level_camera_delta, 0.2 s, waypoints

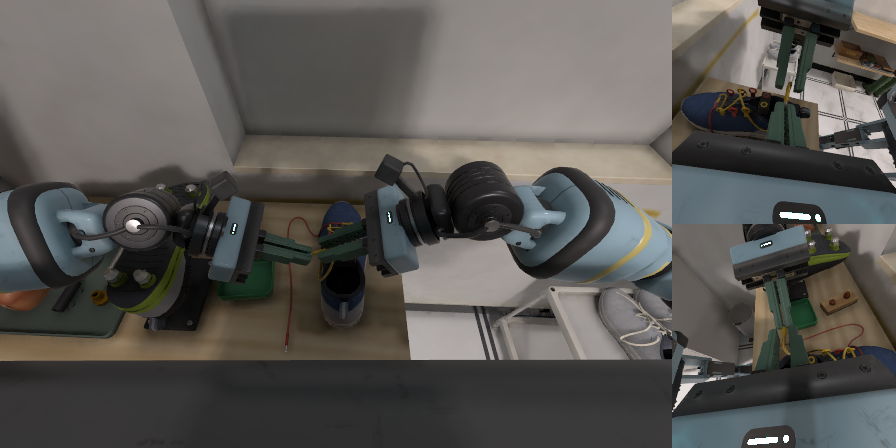R -11 347 207, -85 52 0, 1 0 100, 14. L -51 366 208, 89 46 0, 0 1 -100, 3. Base. Head 0 54. Camera 1350, 0 81 59, 100 0 0

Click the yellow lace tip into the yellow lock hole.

R494504500500500498500 L500500500500500500497
